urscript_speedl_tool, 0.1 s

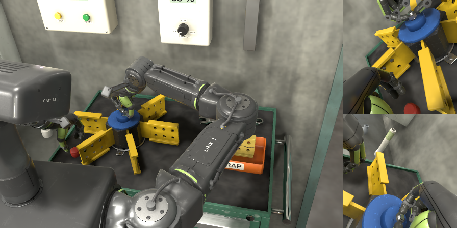R -189 697 905, 0 100 1, -64 -1 77, 6, tips 17 32 106, 18 60 108, 7 44 66, -10 41 59, -21 40 53. L -350 745 836, 0 100 1, -41 1 -91, 43, tips 15 -18 125, 24 -76 125, 6 -76 125, -10 -40 66, -21 -39 59. Base. Camera 1762, -4 62 79, 100 6 0

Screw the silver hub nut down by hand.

speedl(in_tool([0.000, 0.000, 0.000, 0.01, -0.01, 1.47]), a=5) # right
rq_move(243) # right
set_thumb([0.000, 0.000, 0.000]) # right
set_index([0.000, 0.000, 0.000]) # right
set_middle([0.000, -0.008, 0.017]) # right
set_ring([0.000, 0.000, 0.000]) # right
set_little([-0.002, -0.006, 0.020]) # right
speedl(in_tool([0.000, 0.000, 0.000, 0.00, 0.00, 0.00]), a=5) # left
rq_move(141) # left
set_thumb([0.000, 0.000, 0.000]) # left
set_index([0.000, 0.000, 0.000]) # left
set_middle([0.000, 0.000, 0.000]) # left
set_ring([0.000, 0.000, 0.000]) # left
set_little([0.000, 0.000, 0.000]) # left
set_base([0.000, 0.000, 0.00])
